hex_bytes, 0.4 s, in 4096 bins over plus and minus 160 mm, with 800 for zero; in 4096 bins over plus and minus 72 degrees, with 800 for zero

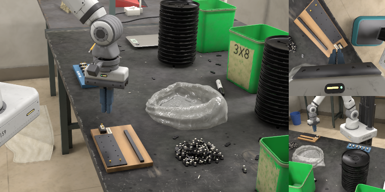R -89 531 1072, 0 100 -1, -97 0 23, 4. Camera 1385, 1 42 91, 100 -3 0

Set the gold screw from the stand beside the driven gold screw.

2F2A567607FF7FD4EDF4A
